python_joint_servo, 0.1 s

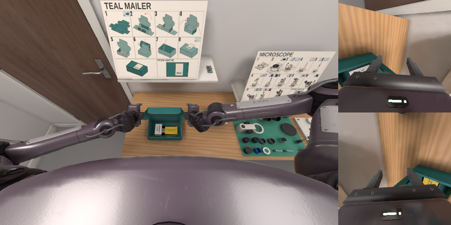R joints 82 45 -123 121 -23 -60 42, 468 -119 168, 69 7 -72, -72 -3 -69, 70. L joints 30 63 -72 124 -4 -57 -6, 468 172 169, 70 -6 -72, 72 -2 70, 70. Torso joints 841. Base. Head 0 60. Camera 122 0 755, 50 0 -87, 0 -100 0
right.servo_j([1.438, 0.789, -2.147, 2.119, -0.395, -1.051, 0.735])
right.gripper.move(0.070)
left.servo_j([0.521, 1.098, -1.260, 2.163, -0.061, -0.989, -0.106])
left.gripper.move(0.070)
torso.move(0.841)
base.move(0.000, 0.000, 0.000)
head.move(-0.002, 1.046)

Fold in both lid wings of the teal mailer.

right.servo_j([1.451, 0.873, -2.200, 2.133, -0.169, -0.822, 0.479])
left.servo_j([0.513, 1.142, -1.196, 2.158, -0.241, -0.747, -0.021])
head.move(-0.003, 1.046)
